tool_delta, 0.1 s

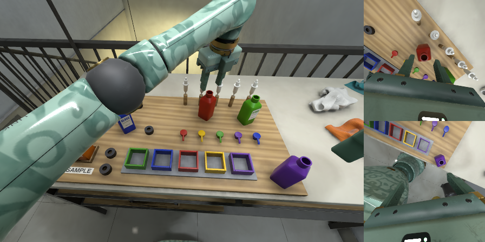R 239 152 113, -10 100 -1, 84 9 54, 110. L 96 291 403, -6 99 11, 89 0 46, 50. Base. Head 2 50. Camera 464, 0 77 64, 100 0 0

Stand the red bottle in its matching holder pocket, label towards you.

R499519513493498507500 L500500500 B500500500
